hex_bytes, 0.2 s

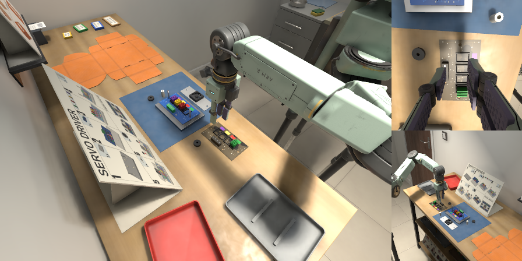R 77 467 435, -1 100 0, 76 1 65, 30. Base. Camera 564, 1 78 62, 100 -1 0

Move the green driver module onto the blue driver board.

60085586B800800800C07800800800
